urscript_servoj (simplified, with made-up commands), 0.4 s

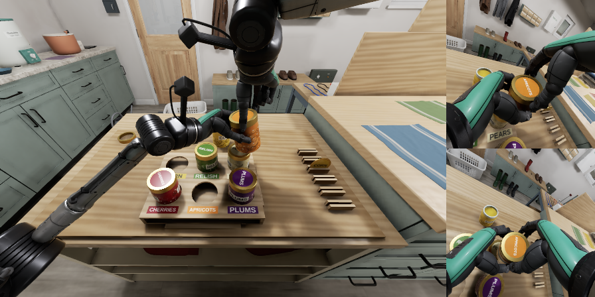R joints 149 27 -115 108 92 -80 95, 512 -59 245, 0 -1 -100, 94 -34 0, 69, tips 13 3 124, 23 91 126, 5 85 124, -10 42 56, -22 42 51. L joints 50 34 -40 123 45 -51 87, 509 -57 203, 1 -91 -41, -100 0 -1, 65, tips 15 -10 124, 20 -90 125, 4 -90 125, -12 -87 121, -28 -103 103. Torso joints 182. Base. Head 0 30. Camera 180 0 433, 75 0 -67, 0 -100 0
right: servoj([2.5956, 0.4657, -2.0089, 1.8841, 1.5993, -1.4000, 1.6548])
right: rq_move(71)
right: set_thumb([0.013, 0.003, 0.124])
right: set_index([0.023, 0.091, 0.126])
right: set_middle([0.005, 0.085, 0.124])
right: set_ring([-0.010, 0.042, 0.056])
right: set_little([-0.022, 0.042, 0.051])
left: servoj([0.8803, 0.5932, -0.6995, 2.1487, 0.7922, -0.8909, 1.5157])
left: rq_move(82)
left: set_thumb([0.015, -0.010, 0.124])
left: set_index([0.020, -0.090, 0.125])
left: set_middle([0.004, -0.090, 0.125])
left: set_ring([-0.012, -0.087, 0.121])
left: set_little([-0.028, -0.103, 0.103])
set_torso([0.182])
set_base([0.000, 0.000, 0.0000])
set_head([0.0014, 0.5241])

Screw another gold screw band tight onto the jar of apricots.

right: servoj([2.5951, 0.4654, -2.0089, 1.8849, 1.5998, -1.4003, 1.6557])
right: rq_move(4)
right: set_thumb([0.015, -0.008, 0.125])
right: set_index([0.024, 0.102, 0.126])
right: set_middle([0.006, 0.101, 0.126])
right: set_ring([-0.010, 0.040, 0.061])
right: set_little([-0.022, 0.039, 0.056])
left: servoj([0.8805, 0.5941, -0.6991, 2.1509, 0.7904, -0.8923, 1.5170])
left: rq_move(122)
left: set_thumb([0.018, -0.041, 0.118])
left: set_index([0.020, -0.073, 0.125])
left: set_middle([0.005, -0.080, 0.123])
left: set_ring([-0.012, -0.083, 0.121])
set_base([0.000, 0.000, -0.0003])
